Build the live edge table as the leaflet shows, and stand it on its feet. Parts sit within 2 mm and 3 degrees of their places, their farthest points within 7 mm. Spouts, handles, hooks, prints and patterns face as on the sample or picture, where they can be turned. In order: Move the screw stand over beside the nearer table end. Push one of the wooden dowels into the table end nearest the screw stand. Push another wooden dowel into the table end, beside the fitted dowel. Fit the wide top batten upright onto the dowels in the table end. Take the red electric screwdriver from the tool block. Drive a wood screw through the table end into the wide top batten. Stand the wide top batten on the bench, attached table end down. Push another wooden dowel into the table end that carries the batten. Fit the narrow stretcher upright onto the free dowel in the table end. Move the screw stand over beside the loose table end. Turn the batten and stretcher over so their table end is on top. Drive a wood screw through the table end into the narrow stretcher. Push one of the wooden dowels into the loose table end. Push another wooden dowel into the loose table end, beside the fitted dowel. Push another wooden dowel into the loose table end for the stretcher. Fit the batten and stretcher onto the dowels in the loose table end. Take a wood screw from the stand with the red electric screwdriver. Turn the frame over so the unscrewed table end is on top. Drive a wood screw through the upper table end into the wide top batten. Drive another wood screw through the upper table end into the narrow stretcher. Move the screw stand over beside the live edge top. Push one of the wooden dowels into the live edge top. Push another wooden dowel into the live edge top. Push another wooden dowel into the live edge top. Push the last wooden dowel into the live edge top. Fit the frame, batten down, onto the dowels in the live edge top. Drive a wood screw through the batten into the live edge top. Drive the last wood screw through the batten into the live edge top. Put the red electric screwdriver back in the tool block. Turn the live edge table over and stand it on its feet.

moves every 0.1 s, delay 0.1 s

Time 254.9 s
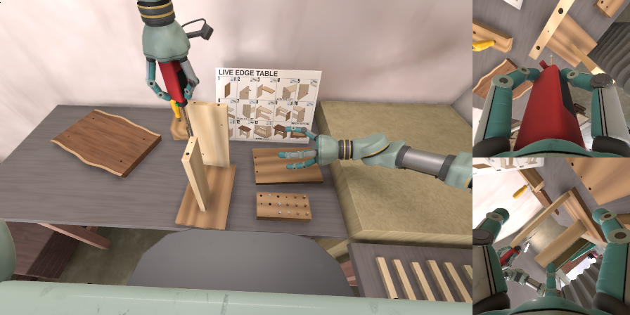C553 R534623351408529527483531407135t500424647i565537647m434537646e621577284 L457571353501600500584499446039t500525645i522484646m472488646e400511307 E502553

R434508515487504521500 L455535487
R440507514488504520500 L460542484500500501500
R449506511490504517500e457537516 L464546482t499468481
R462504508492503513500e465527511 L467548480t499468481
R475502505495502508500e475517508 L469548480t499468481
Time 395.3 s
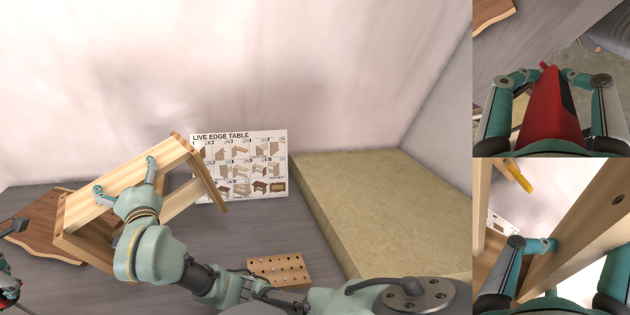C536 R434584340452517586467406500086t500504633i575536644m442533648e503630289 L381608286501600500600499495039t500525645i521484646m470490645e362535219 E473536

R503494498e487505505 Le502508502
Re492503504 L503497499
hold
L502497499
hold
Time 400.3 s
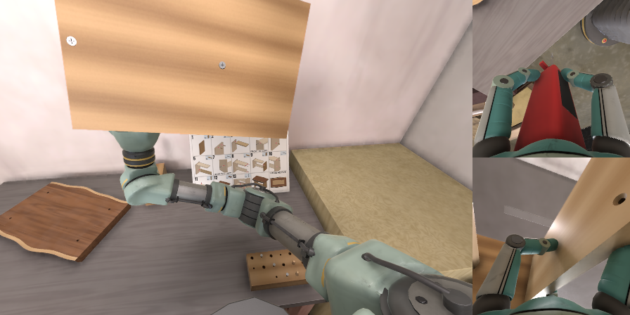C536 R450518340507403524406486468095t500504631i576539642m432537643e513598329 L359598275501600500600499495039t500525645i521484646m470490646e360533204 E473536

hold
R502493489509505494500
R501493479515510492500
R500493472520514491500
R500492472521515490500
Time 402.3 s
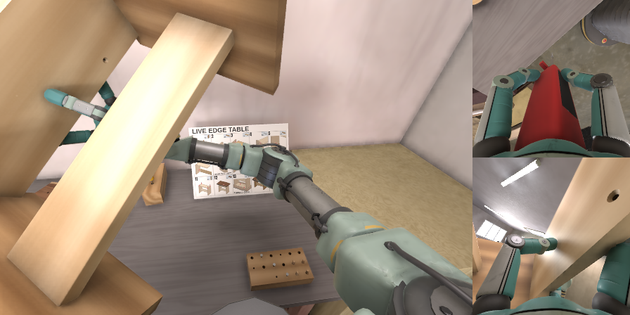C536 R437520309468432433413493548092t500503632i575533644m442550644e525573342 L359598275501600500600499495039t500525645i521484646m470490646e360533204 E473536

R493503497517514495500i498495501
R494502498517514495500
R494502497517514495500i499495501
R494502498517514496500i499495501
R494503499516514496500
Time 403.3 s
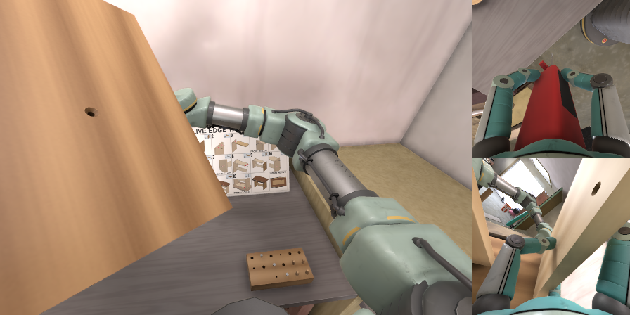C536 R429527315433482428442452566085t500501634i573524645m444547646e537552346 L359598275501600500600499495039t500525645i521484646m470490646e360533204 E473536

R498493525516513499500
R499493526516513499500
R499494526516512499500
R499496524517512500500
R499499520515511500500
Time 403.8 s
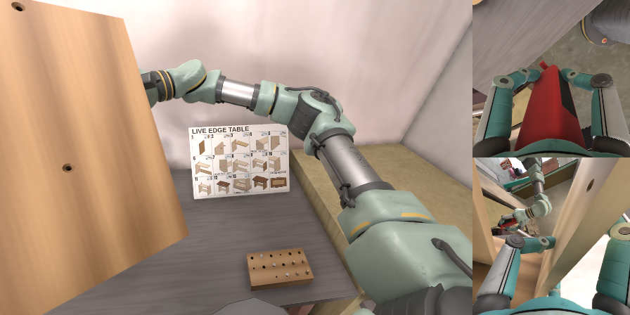C536 R427527326421500439454434559084t500501635i573524645m444545646e541540345 L359598275501600500600499495039t500525645i521484646m470490646e360533203 E473536

R501499513509507500500
hold
hold
hold
hold
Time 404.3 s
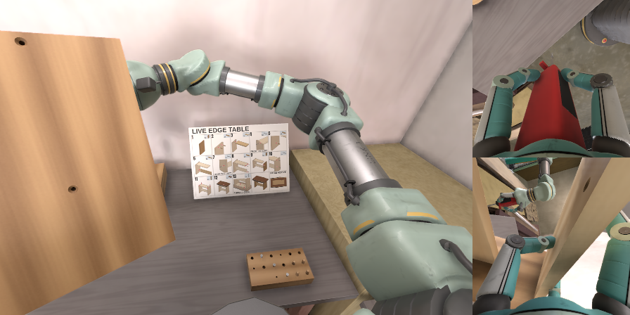C536 R426528330417506444458427554083t500501635i573524645m445544647e543538344 L359598275501600500600499495039t500525645i521484646m470490646e360533203 E473536

hold
hold
hold
R504505500503503501500
R505517501508505502500
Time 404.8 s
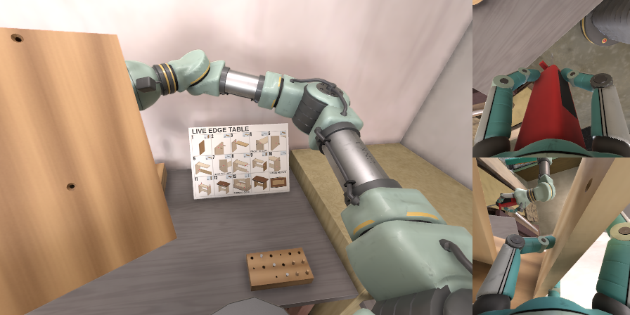C536 R426529330417506445459426554083t500501635i573524645m445544647e543538344 L359598275501600500600499495039t500525645i521484646m470490646e360533203 E473536

R508531499511505502500
R510539494510504502500
R512544490509503503500
R512545488508502503500
R512546488509502503500
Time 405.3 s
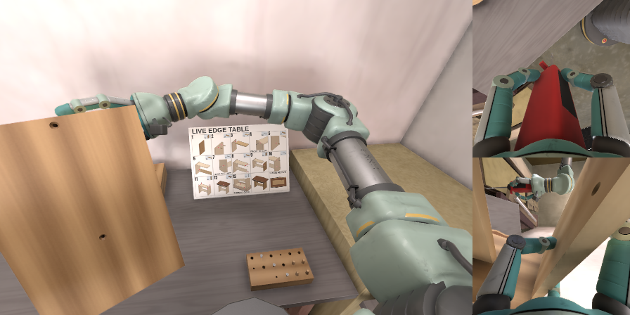C536 R429549329413512453466415541083t500502634i573524645m445543647e551547345 L359598275501600500600499495039t500525645i521484646m470490646e360533203 E473536

R512546488509502503500
R512546487508501503500
R511545488507501502500
R510539490503501501500
R509533492498501499500
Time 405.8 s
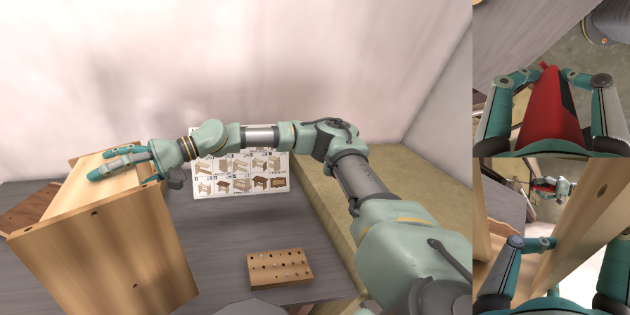C536 R433572324411514457471409529083t500502634i573524645m445541648e557561345 L359598275501600500600499495039t500525645i521484646m470490646e360533203 E473536

R506524494491501496500
R504517496485501493500
R502510501480500492500
R500509505477500491500
R497509511476500491500
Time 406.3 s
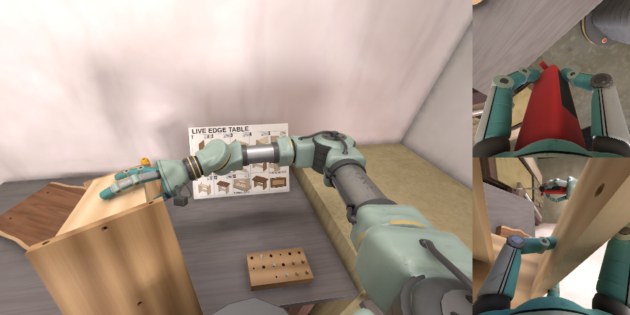C536 R434583325412513454462422550083t500502634i573524645m445542648e556567345 L359598275501600500600499495039t500525645i521484646m470490646e360533204 E473536

R495510516475500490500 Lt499468482i462522470m546524464
R493511523476500491500
R491512528476500491500e477514499
R490520530476500490500m501483503
R490528531474500490500t500520479m498481504
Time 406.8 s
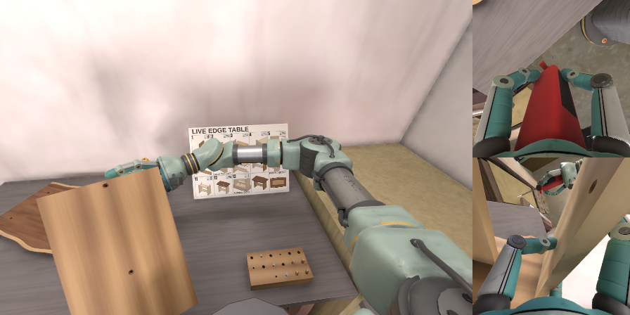C536 R428586338414511450453445569085t500505633i573524645m453552646e547570346 L358598275500600500600500495039t500525645i521484646m470490645e360533205 E473536

R492536528473501490500t500519478m498479504
R495544522472501490500
R498551513471501490500
R499551503472501492500i499494500
R500543497477501494500
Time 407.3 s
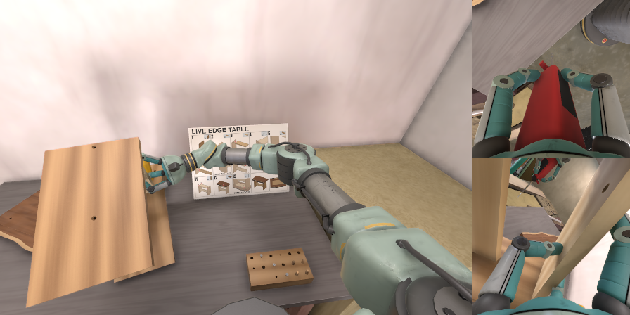C536 R425602347414505449449477583091t500511627i573538643m453547648e535577342 L359598275500600500600500495039t500525645i521484646m470490645e360533203 E473536

R501533496483500495500i499484501m497483502
R502526495488499496500i500483501m499485502
R503523494491499497500
R504520495493499497500m500486503
R504516495495499498500
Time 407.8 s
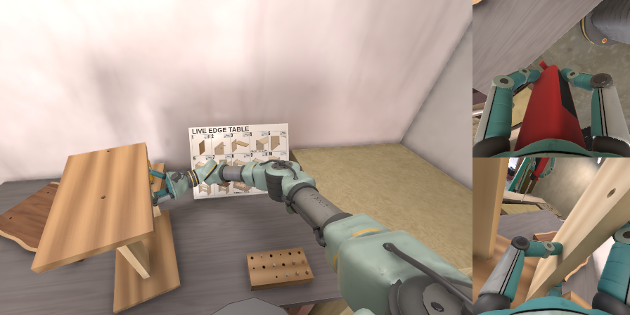C536 R424613348414500449449497586090t500511626i572539643m452545648e530586339 L359598275501600500600499495039t500525645i521484646m470490645e360533203 E473536

R503511495497499499500i501482501
R503507494499499499500
R503503494
hold
R503500494
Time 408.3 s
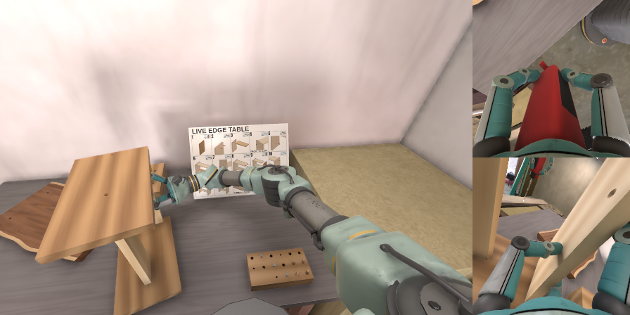C536 R424616348414500449449502586090t500511627i573539643m452545648e528588338 L359598275501600500600499495039t500525645i521484646m470490645e360533203 E473536

hold
hold
E502500
E519504
E548512
E581520
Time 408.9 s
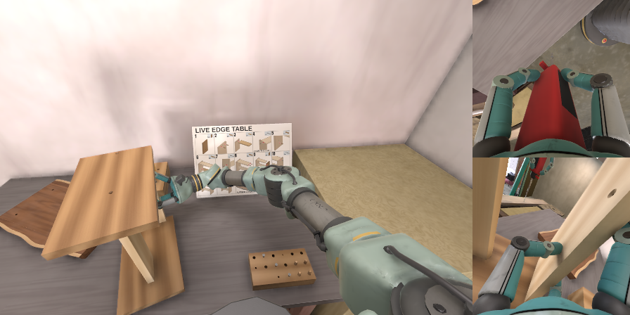C537 R438615355409500459459502591090t500511627i572539643m452545648e540588335 L365597290501600500599499484039t500525645i521484646m470490645e359532219 E479537

E603525
E605525
E585521
E552513
hold
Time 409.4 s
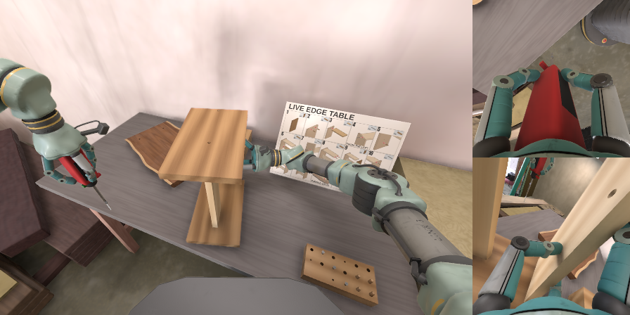C544 R498613369400500501501502600090t500511627i572539643m452544648e582585308 L403595341500600500583499444039t500525645i521484646m470490645e368530279 E504543

hold
hold
hold
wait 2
R500499498t500508490i499490501m502495501
R501498499t500502498i500497501m500498501
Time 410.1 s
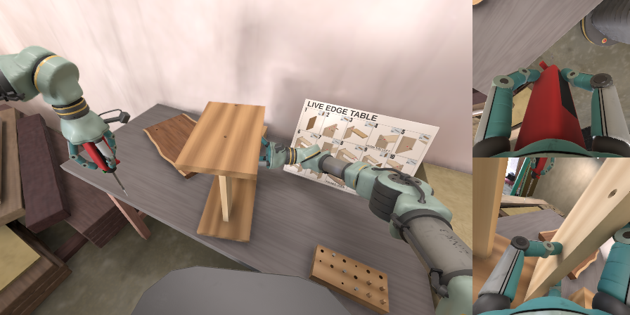C544 R502613369400500504504502600090t500511627i572539643m452544648e584585305 L407594344500600500581499441039t500525645i521484646m470490645e370529283 E505544

R501497500t500499500i501500500m499501500
R501496501t500498501i503500500m498501501
R501496502t500497500i505500499m497502500
Rt500492504i505501500m494502501
R501499501t500467514i501501502m486499500
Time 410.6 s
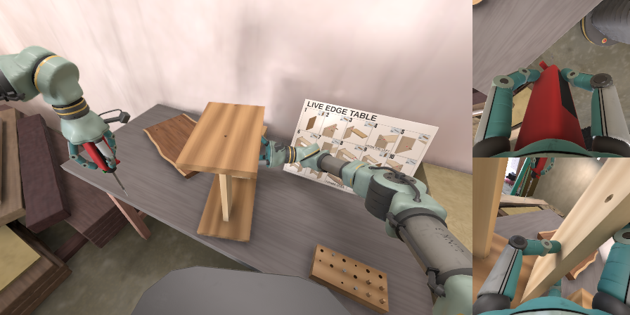C544 R502613371400500503503500600092t500505629i576542643m448546649e581585307 L407594344500600500581500441039t500525645i521484646m470490645e370530284 E505544

Rt500432515i497500503m485497498
R501499498t500435514i495499503m487496498
Rt500451504i495498502m492497498
Rt500479501m495498499
Rt500489499i498499501m497499499
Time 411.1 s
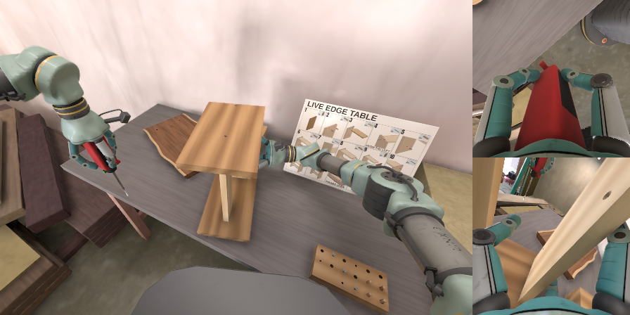C544 R502613371400501503503499600139t500432647i573541646m432542647e581585307 L407595344500600500581499441039t500525645i521484646m470490645e370529284 E505544

hold
L501495500
R502498498 L501491503
R503498499 L502483508
R504498499 L503474514
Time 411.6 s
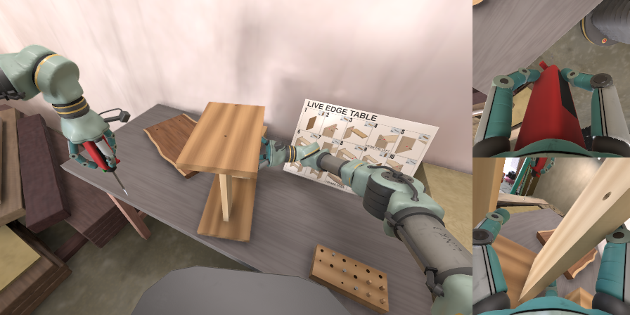C544 R502613372400501503503499600142t500425647i571541646m429541647e581585307 L407593345501600500581499441039t500525645i521484646m470490645e371528285 E505544

R506499499499500501500 L504464522
R507499500m500499500 L505456528
R510499499i498500500m502498500 L505451532
R514498498499501500500i497499500m504497500 L505448533
R521498497i495498500m505497500 L504451531
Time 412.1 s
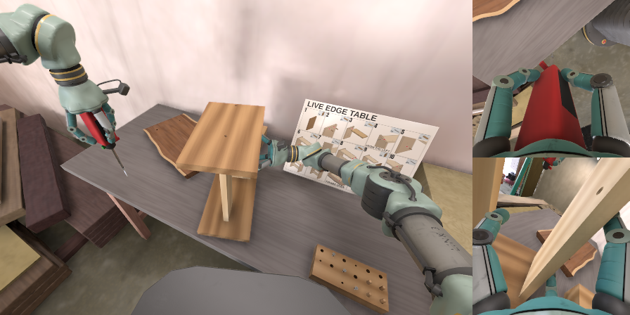C544 R506613372400500503503501600140t500425646i569540647m432539647e581585307 L408574359501600499581499441039t500525645i521484646m470490645e382518293 E505544

R527498495i496498500 L504457526
R531497492 L504466520
R535496490i499499500 L503476514
R533491486 L502485507
R529484482 L501492502
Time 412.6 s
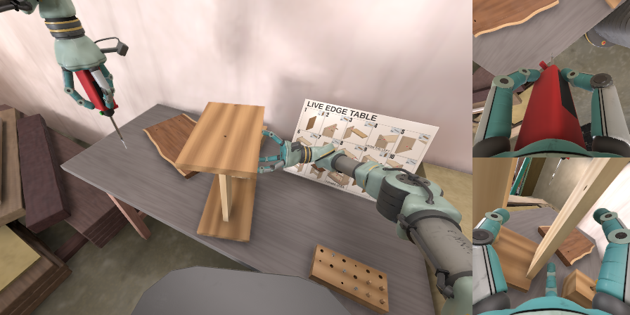C544 R518613370400500504504501600135t500425647i565538647m435537647e591584303 L409560369501600500581499441039t500525645i521484646m470490645e393511300 E505544

R520473475
R512463469
R505458466
R501459467
R498465472
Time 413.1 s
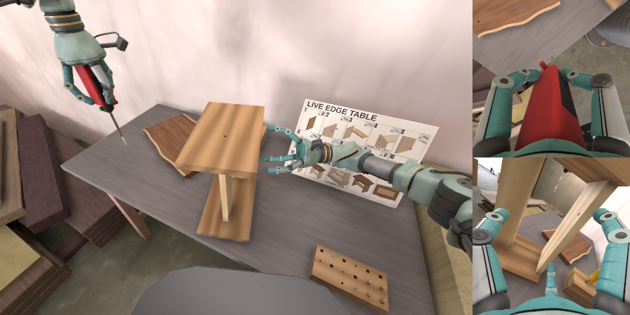C544 R525597357400500504504501600134t500425647i565538647m435537647e611574293 L409559369500600500581499441039t500525645i521484646m470490645e394510300 E505544

R498474479
R499484487
R500492493
hold
hold
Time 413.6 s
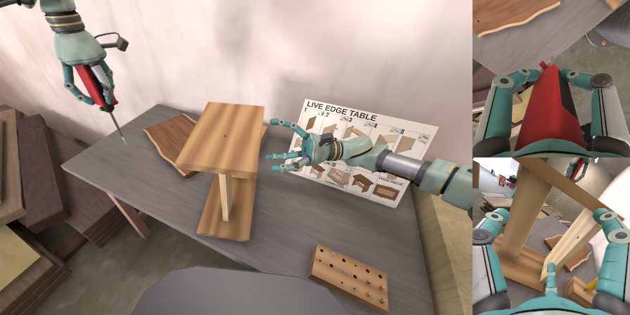C544 R524591352400500504504501600134t500425647i565538647m435537647e616571290 L409559369500600500581499441039t500525645i521484646m470490645e394510300 E505544

hold
hold
hold
R500499499 L500497498
L499498498
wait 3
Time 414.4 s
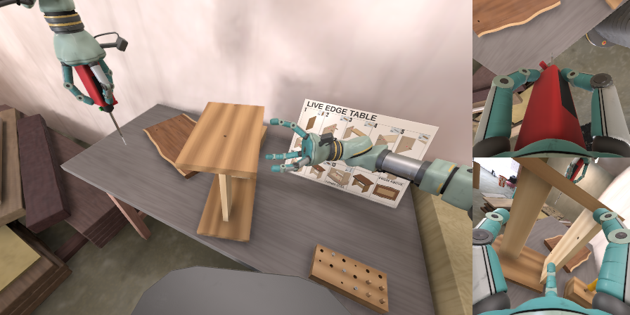C544 R524591352400500504504501600134t500425647i565538647m435537647e616571290 L409560369500600500581500441039t500525645i521484646m470490645e394511300 E505544

R500498498 L501497497
R500493498e496495504 L501492497e505494504
R500485498e496486504 L501483498e505486504
R500475498e497477503 L501474498e506477504
R501471498500500500500e497474503 L501470498e506474505
R501471498e497474503 L501471497e506475505
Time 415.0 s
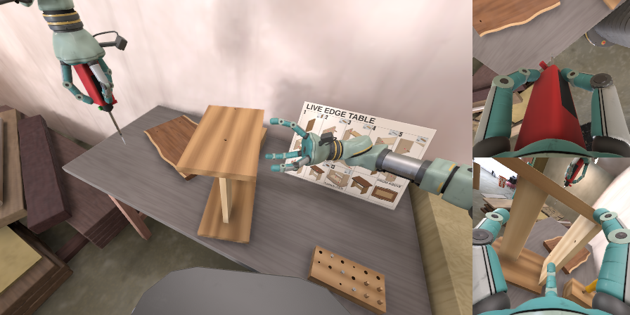C544 R524590352400500504504501600134t500425647i565538647m435537647e616570290 L409558369500600500581500441039t500525645i521484646m470490645e394510300 E505544

R501475498e496477503 L501475498e505478505
R500484499e496484503 L501483498t499468481m547523464e503484505
R500493499
hold
hold
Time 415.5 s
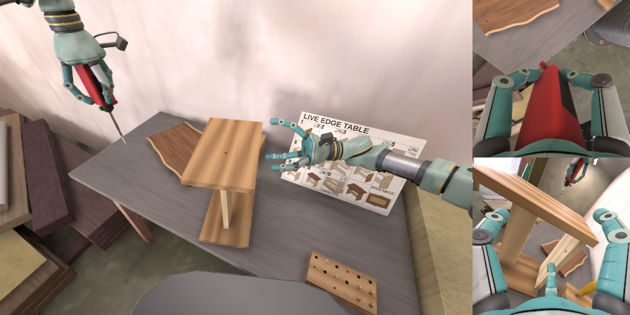C544 R524591352400500504504501600134t500425647i565538647m435537647e615571290 L409560369500600500581500441039t500525645i521484646m470490646e394510300 E505544

hold
hold
hold
B501499497
B502496485
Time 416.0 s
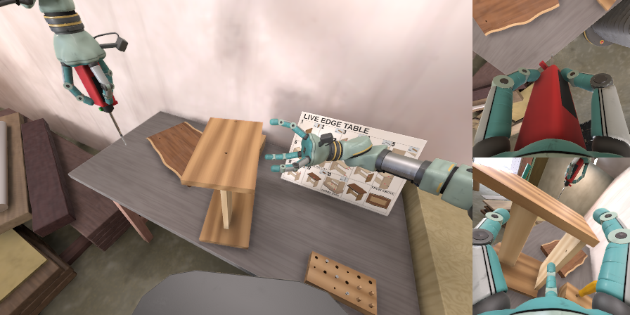C544 R524591352400500504504501600134t500425647i565538647m435537647e616570290 L409559369500600500581500441039t500525645i521484646m470490646e394510300 E505544

B505492469
B507487452
L507496500 B509483441
B510481433
B510481432
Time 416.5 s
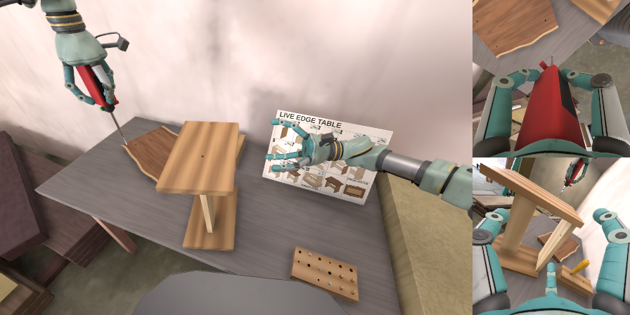C544 R525591352400500504504502600134t500425647i565538647m435537647e620570287 L410560370501600500581499441039t500525645i521484646m470490646e399510304 E506544

B509482435
B508485444
B506489457
B504493473
hold
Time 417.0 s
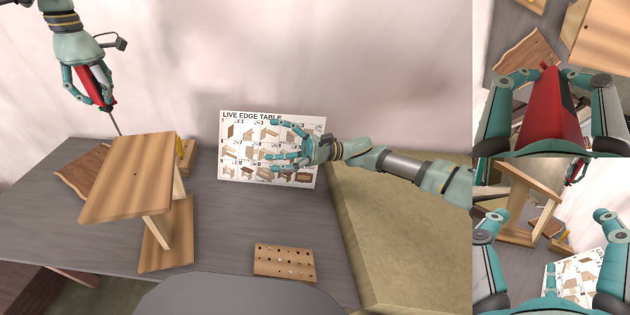C544 R523591351400500504504501600134t500425647i565538647m435537647e615570288 L408559369500600500581500441039t500525645i521484646m470490646e393510300 E505544

hold
hold
hold
hold
hold
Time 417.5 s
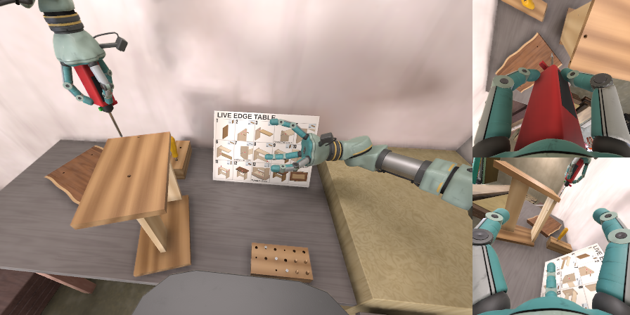C544 R524591352400500504504501600134t500425647i565538647m435537647e616570290 L409560369501600500581499441039t500525645i521484646m470490646e395510300 E506544

hold
hold
hold
hold
L501492497500499500500
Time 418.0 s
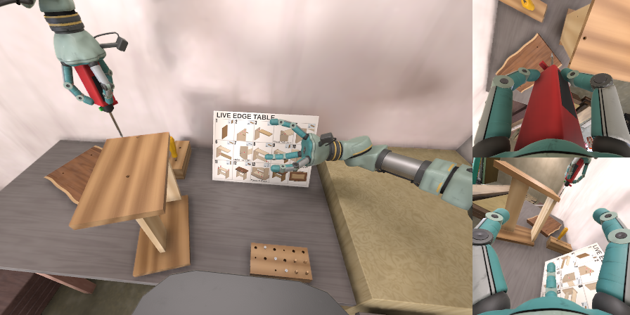C544 R524591352400500504504501600134t500425647i565538647m435537647e615570290 L409559369500600500581500441039t500525645i521484646m470490646e394510300 E505544

L504485496500498500500
L507473495500496500500
L509463493500494500500
L514455490501490500500e517484501
L519454486501486500500
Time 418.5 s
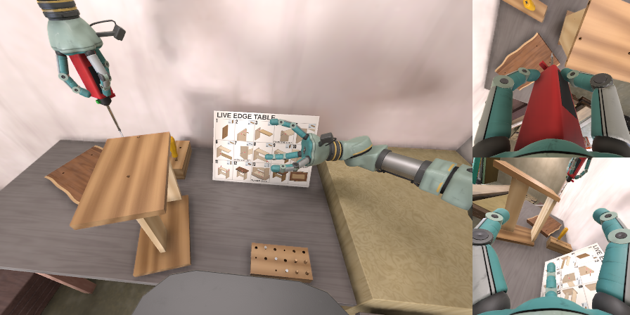C544 R524591352400500504504501600134t500425647i565538647m435537647e616570290 L412548368501600500585500448039t500525645i521484646m470490646e398504299 E505544

L525461482501480500500
L528471479501477500500
L530482478500476500500
L528490480500477500500
L522496484500482499500
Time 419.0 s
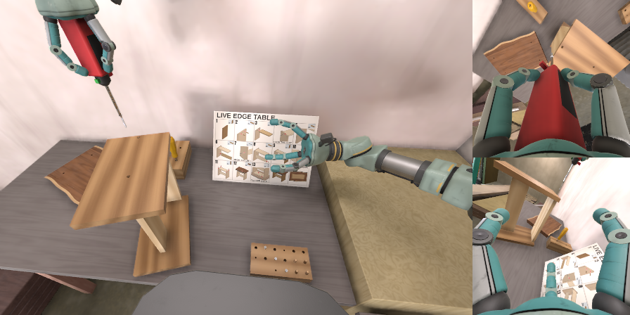C544 R524591352400500504504501600134t500425647i565538647m435537647e615570290 L424536360500600501598500480039t500525645i521484646m470490646e400498295 E505544

L515498488501487499500
L508499493
L503498496500497500500
hold
hold
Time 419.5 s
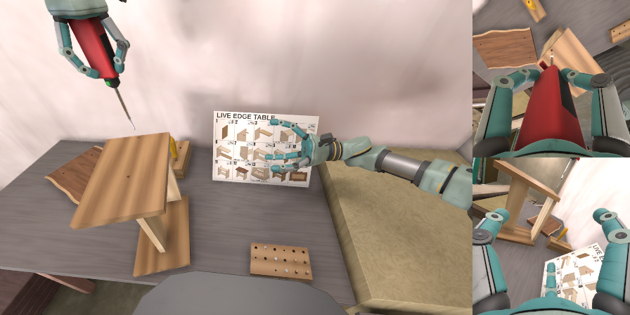C544 R524591352400500504504501600134t500425647i565538647m435537647e615570290 L428536357500600502600500492039t500525645i521484646m470490646e399498294 E505544

hold
L501500498
L500502498
L500506499
L500509500
L500510500
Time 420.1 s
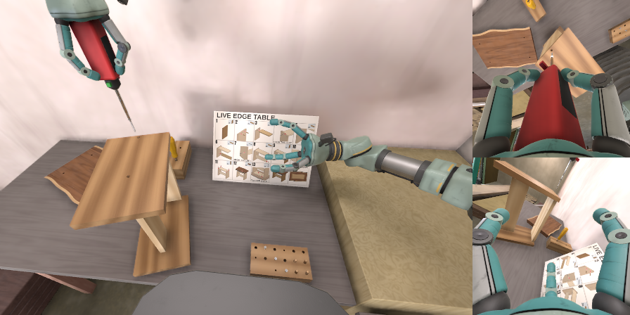C544 R524591352400500504504501600134t500425647i565538647m435537647e615570290 L428538357500600502600500492039t500525645i521484646m470490646e398500295 E505544

L500509499
L500507499
L500505498
L500503498
L500502498
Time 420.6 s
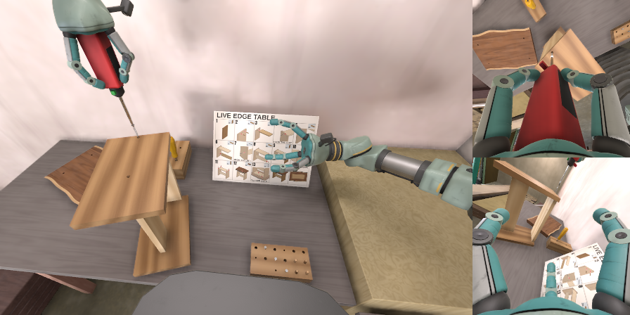C544 R524591352400500504504501600134t500425647i565538647m435537647e615570290 L428543358500600502600500492039t500525645i521484646m470490646e396502295 E505544

hold
hold
hold
L501499498
L501502498
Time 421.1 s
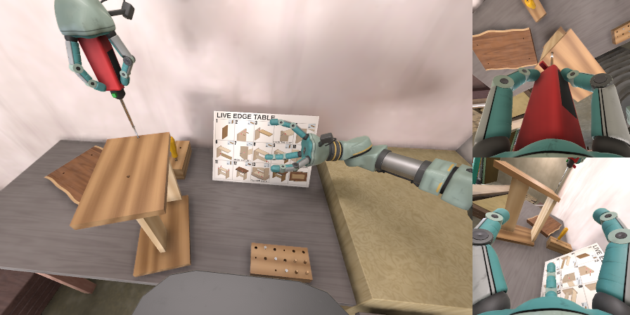C544 R524591352400500504504501600134t500425647i565538647m435537647e615570290 L428543358500600502600500492039t500525645i521484646m470490646e396503296 E505544

L500505497
L500507497
L500506498
L500505498
L501505498
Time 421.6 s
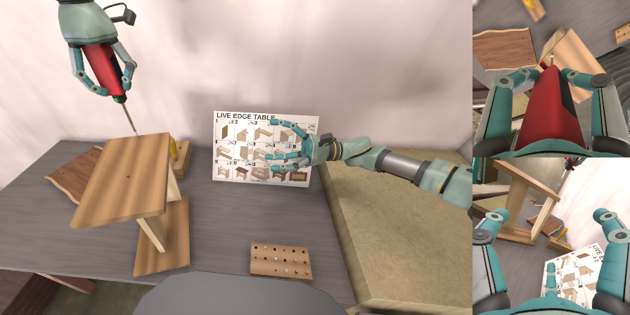C544 R524591352400500504504501600134t500425647i565538647m435537647e615570290 L428547358500600502600500492039t500525645i521484646m470490646e394505296 E505544

L501505498
L501503498
L500504498
L499505499
hold
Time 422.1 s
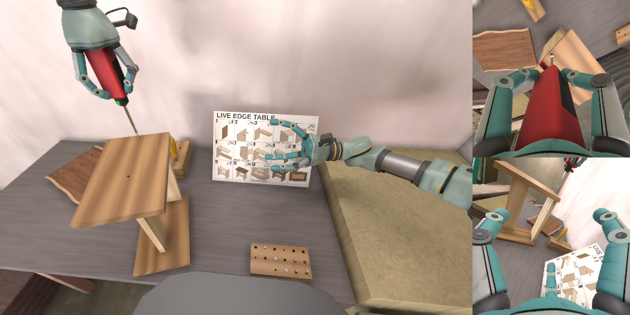C544 R524591352400500504504501600134t500425647i565538647m435537647e615571290 L428548358500600503600500492039t500525645i521483646m470490645e393505297 E505544

hold
L499506499
hold
hold
L499507499
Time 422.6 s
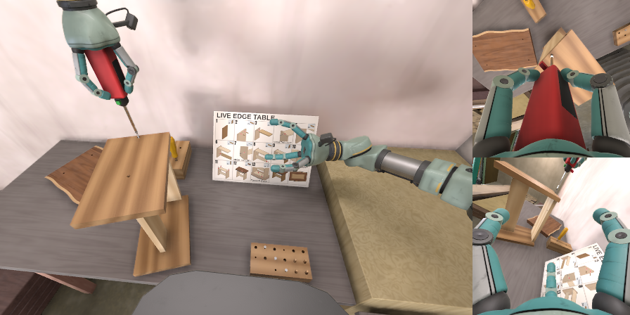C544 R524591352400500504504501600134t500425647i565538647m435537647e615571291 L428548358500600503600500492039t500525645i521483646m470490645e393505297 E505544

hold
L499507499
hold
L499507499
hold
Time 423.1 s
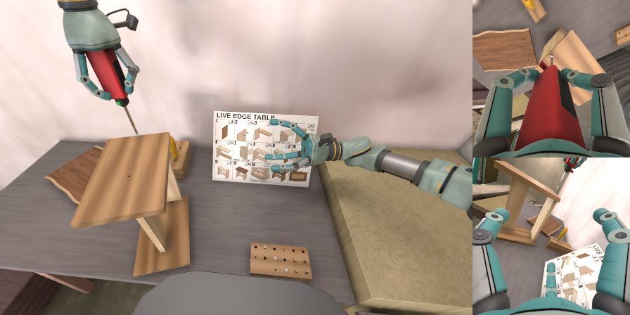C544 R524591352400500504504501600134t500425647i565538647m435537647e615571291 L428548358500600503600500492039t500525645i520483645m470490645e393506297 E505544

hold
hold
L499508499
L499509499
L498512499t499469482i463524470m547523465
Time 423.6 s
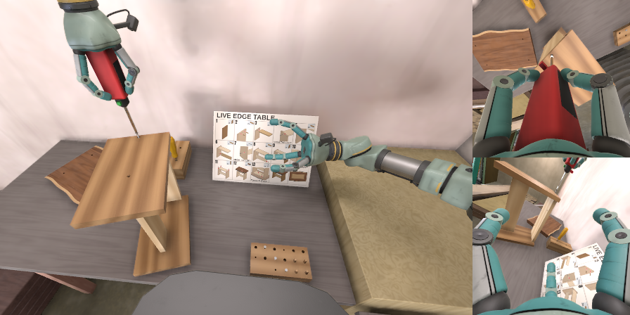C544 R524591352400500504504501600134t500425647i565538647m435537647e615571291 L428549358500600503600500492039t500524645i520483645m470490645e393506297 E505544

L498514499
L498515499t500468481i462527467m546519469
L498516499
L498516500
L498516500498501499500
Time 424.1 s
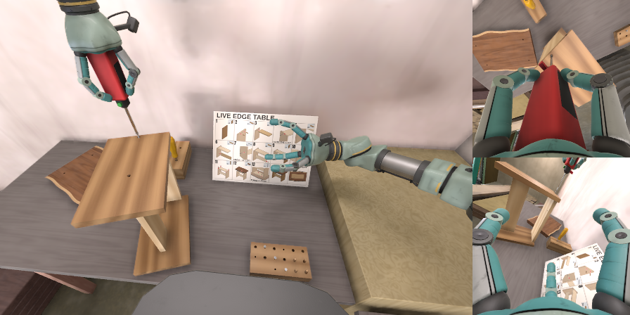C544 R524591353400500504504501600134t500425647i565538647m435537647e615571292 L428549359500600504600500492039t500524645i521483645m470489645e392506298 E505544

hold
L497516500
hold
hold
L498516500
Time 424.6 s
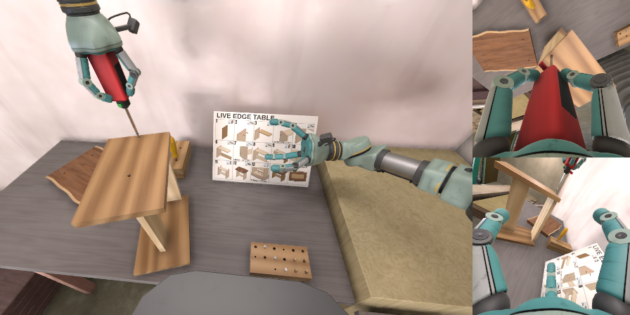C544 R524591353400500504504501600134t500425647i565538647m435537647e614571292 L428550359500600503600500492039t500524645i521483645m470489645e392507298 E505544

hold
hold
hold
L498516500
hold
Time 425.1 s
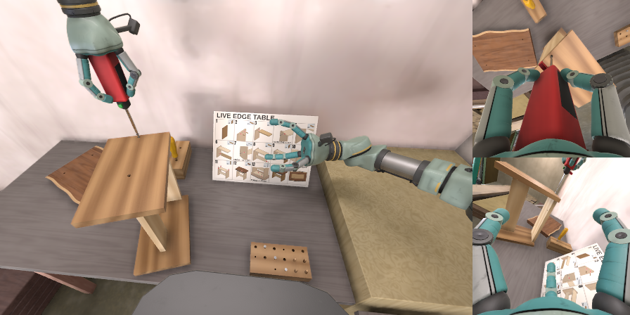C544 R524591353400500504504501600134t500425647i565538647m435537647e615571292 L428550359500600503600500492039t500524645i521483645m470489645e392507298 E505544

hold
hold
L497515500
L497515500
hold
